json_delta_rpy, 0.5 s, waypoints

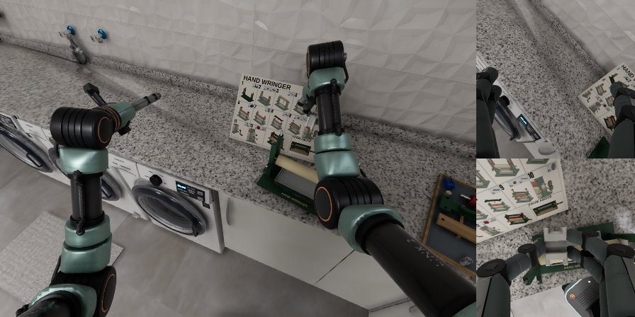R 704 -241 312, 32 -22 -92, -64 -76 -4, 19, tips 0 -18 145, 12 18 146, -12 18 146. L 633 291 384, 87 7 -49, 29 -87 40, 126, tips 0 75 145, 12 -74 147, -12 -74 147. Base. Head 0 49. Camera 134 4 756, 66 0 -75, 0 -100 0

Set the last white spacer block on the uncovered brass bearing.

{"right": {"position": {"x": -0.6, "y": -1.9, "z": 0.0}, "rotation": {"roll": 0.2, "pitch": -0.1, "yaw": 0.0}, "grip": 0.03, "thumb": {"thumb_x": 0.0, "thumb_y": 19.3, "thumb_z": -8.7}, "index": {"index_x": 0.0, "index_y": -14.4, "index_z": -5.2}, "middle": {"middle_x": 0.0, "middle_y": -16.1, "middle_z": -5.8}}, "left": {"position": {"x": -0.2, "y": -2.0, "z": 0.6}, "rotation": {"roll": 0.1, "pitch": 0.0, "yaw": 0.1}}, "base": {"forward": -17.2, "left": 23.8, "turn_left": 6.5}, "head": {"pan": -0.1, "tilt": -0.1}}
